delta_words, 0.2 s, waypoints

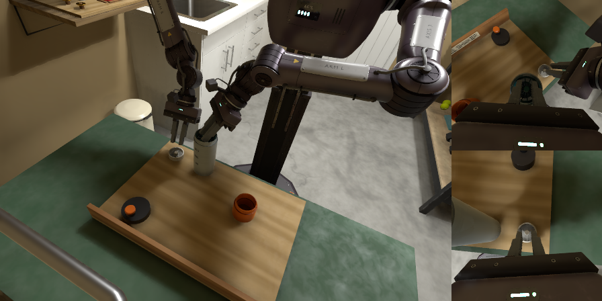R -103 571 609, -15 87 -47, -95 0 30, 18. L -10 480 546, -52 84 -15, -27 0 96, 20. Base. Camera 644, 7 70 71, 99 -10 0

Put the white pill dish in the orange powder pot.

R left 1 down 7 near 6 L up 12 tipaway 0 open 7 B500500500
